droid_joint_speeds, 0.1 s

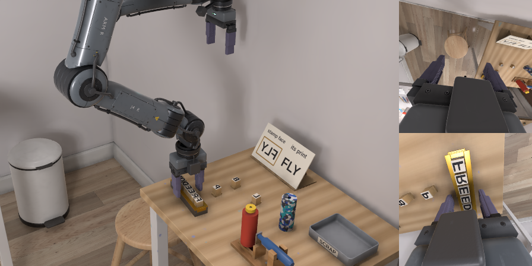R joints -28 0 -3 87 2 -59 97, 201 -227 834, 0 0 -100, -99 11 0, 60. L joints 18 -7 -24 86 4 -106 22, 494 40 1121, 0 0 -100, 0 -100 0, 94. Torso joints 728. Base. Camera -494 -1311 1789, 48 71 -51, 83 -55 1

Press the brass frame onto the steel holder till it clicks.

[-0.03, 0.00, 0.00, 0.09, 0.01, -0.05, -0.01, 0.36, 0.00, 0.00, 0.00, 0.00, 0.00, 0.00, 0.00, 0.00, 0.000, 0.000, 0.000, 0.00]
